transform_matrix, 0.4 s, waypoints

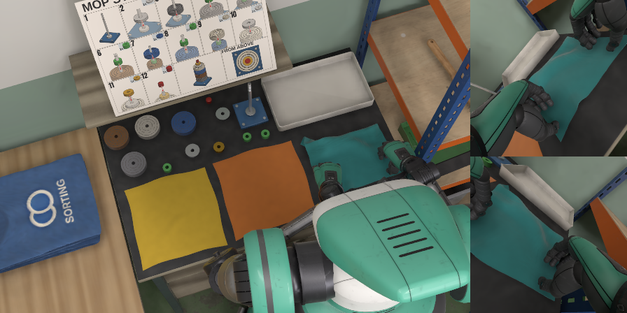R 418 -209 18, 11 2 -99, 97 20 12, 29, tips 15 25 124, 21 68 125, 4 69 126, -13 69 122, -28 71 109. L 376 -34 17, 10 2 -100, -98 18 -9, 29, tips 15 -24 124, 21 -68 125, 4 -68 125, -13 -69 122, -28 -70 109. Base. Camera -261 254 1709, 41 -1 -91, -12 -99 -4
right matrix: -0.203 0.972 0.115 0.418 0.979 0.202 0.025 -0.209 0.001 0.118 -0.993 0.018; gripper: 0.029; thumb: 0.015 0.025 0.124; index: 0.021 0.068 0.125; middle: 0.004 0.069 0.126; ring: -0.013 0.069 0.122; little: -0.028 0.071 0.109
left matrix: -0.173 -0.980 0.098 0.376 -0.984 0.175 0.015 -0.034 -0.032 -0.094 -0.995 0.017; gripper: 0.029; thumb: 0.015 -0.024 0.124; index: 0.021 -0.068 0.125; middle: 0.004 -0.068 0.125; ring: -0.013 -0.069 0.122; little: -0.028 -0.070 0.109
base: 0.000 0.000 0.000

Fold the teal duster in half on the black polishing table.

right matrix: -0.204 0.973 0.109 0.411 0.979 0.202 0.023 -0.210 0.000 0.111 -0.994 0.014; gripper: 0.040; thumb: 0.015 0.013 0.126; index: 0.021 0.069 0.126
left matrix: -0.173 -0.980 0.095 0.371 -0.984 0.175 0.017 -0.035 -0.033 -0.090 -0.995 0.014; gripper: 0.038; thumb: 0.017 -0.015 0.126; index: 0.021 -0.069 0.126; middle: 0.004 -0.068 0.126; ring: -0.013 -0.068 0.122; little: -0.027 -0.071 0.109
